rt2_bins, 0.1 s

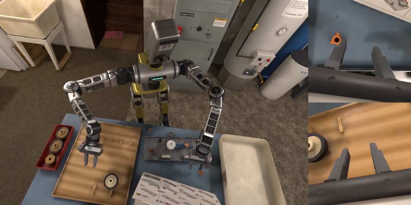R 511 -470 80, 64 -29 -71, -41 -91 0, 38. L 656 106 54, 39 -17 -91, -39 -92 0, 48. Base. Camera 776 -221 1014, -53 17 -83, 23 97 5

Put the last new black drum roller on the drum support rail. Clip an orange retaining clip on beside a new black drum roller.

0 143 139 128 128 127 139 166 134 136 127 128 128 134 145 128 128 128
